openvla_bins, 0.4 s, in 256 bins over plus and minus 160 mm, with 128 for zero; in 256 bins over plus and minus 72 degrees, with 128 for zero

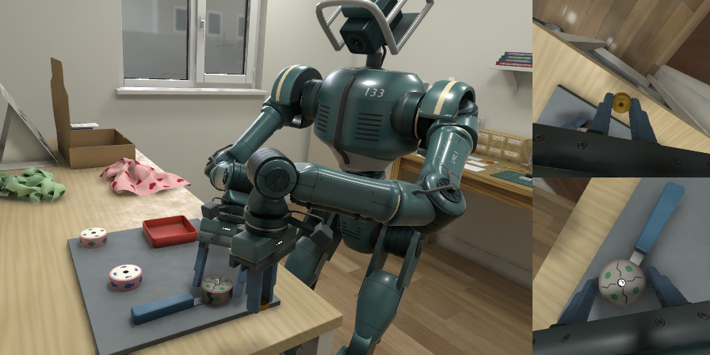R -92 206 754, -21 96 -17, -96 -16 24, 74. L -10 191 620, -8 95 30, -57 21 -80, 24. Base. Camera 1272, 8 -95 -31

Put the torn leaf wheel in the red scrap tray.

128 128 128 128 128 128 79 128 128 128 128 128 128 0 128 128 128
